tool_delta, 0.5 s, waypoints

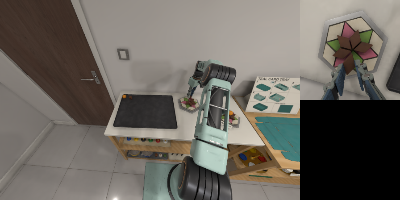R 362 628 649, 1 100 -1, -87 0 -50, 25. Base. Camera 714, 0 73 68, 100 0 0

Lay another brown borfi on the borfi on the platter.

R500501518500500500498 B500500500
